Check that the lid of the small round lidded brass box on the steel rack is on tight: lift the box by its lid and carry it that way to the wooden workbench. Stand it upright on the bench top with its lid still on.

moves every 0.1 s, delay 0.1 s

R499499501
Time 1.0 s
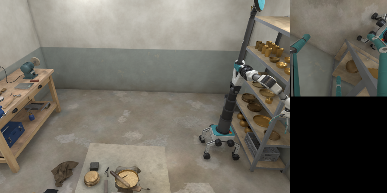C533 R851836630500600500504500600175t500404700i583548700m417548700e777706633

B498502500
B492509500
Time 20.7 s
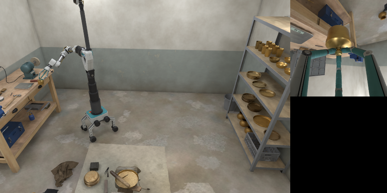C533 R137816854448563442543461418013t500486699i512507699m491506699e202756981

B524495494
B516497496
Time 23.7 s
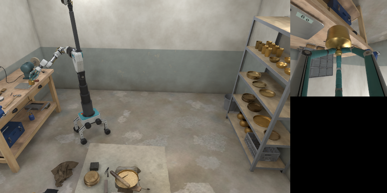C533 R106816851445563446538461416013t500486699i513506699m492506699e179756974

B505499498
B504499499
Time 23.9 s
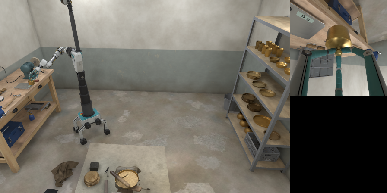C533 R105816851444563446538461416013t500486699i513506699m492506699e178756974

B503500500
B502500500
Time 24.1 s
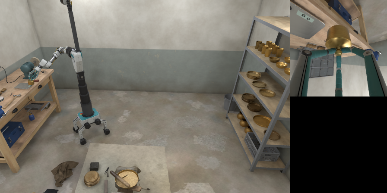C533 R104816851444563446537461416013t500486699i513506699m492506699e177756973

hold
hold
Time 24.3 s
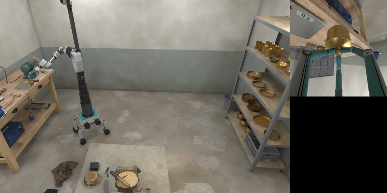C533 R104816851444563446537461416013t500486699i513506699m492506699e177756973

hold
B501499499
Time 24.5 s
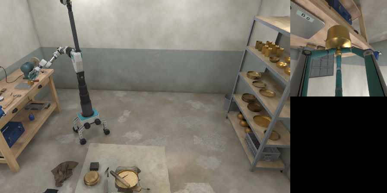C533 R104815851444563446537461416013t500486699i513506699m492506699e177756973

hold
B502500500
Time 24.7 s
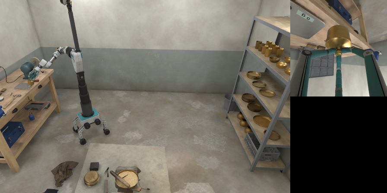C533 R104815851444563446537461416013t500486699i513506699m492506699e177756973

B502500500
B503500499
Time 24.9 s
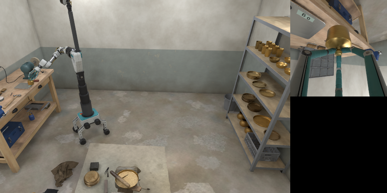C533 R103816851444563446537461416013t500486699i513506699m492506699e177756973

B503499499
B503499499
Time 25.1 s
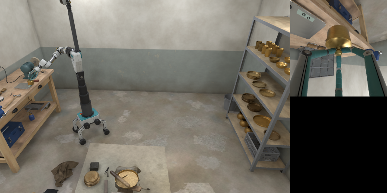C533 R103816851444563446537461416013t500486699i513506699m492506699e176756973

B503499499
B504499499
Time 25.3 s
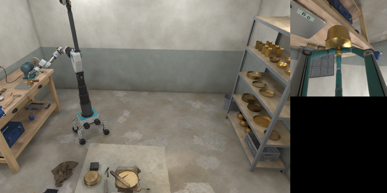C533 R102816851444563446537461416013t500486699i513506699m492506699e176756973

B504499499
B504499499
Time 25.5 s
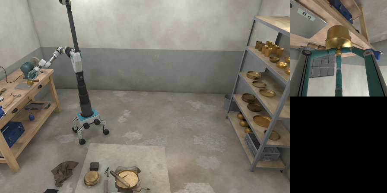C533 R101815851444563446537461416013t500486699i513506699m492506699e175756973

B504500499
B505499499
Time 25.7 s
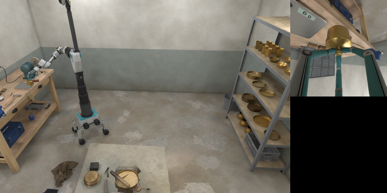C533 R100816851444563446537461416013t500486699i513506699m492506699e174756973

B505499499
B505499498
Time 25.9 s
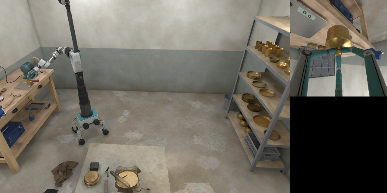C533 R099815850444563447537461415013t500486699i513506699m492506699e174756972

B505499498
B505499499
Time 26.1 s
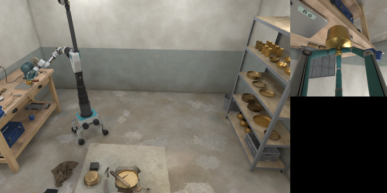C533 R098816850444563447536461415013t500486699i513506699m492506699e173756972

B505499499
B505499498
